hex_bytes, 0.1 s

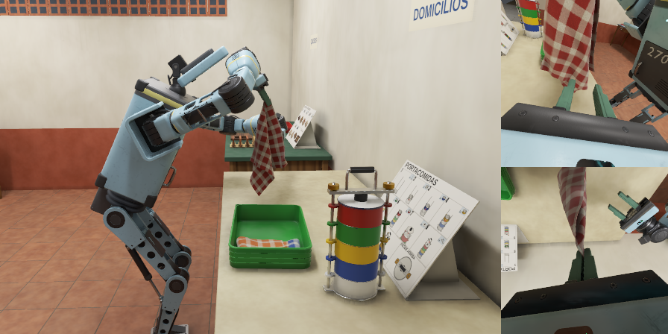R 72 156 1654, 50 85 19, -34 0 94, 2. L 76 357 1788, -33 30 -90, -94 0 35, 34. Base. Camera 580, 0 25 97, 100 0 0

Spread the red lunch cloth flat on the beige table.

80080580086680188CFF17FC81080B81980F7FFB0A800800800
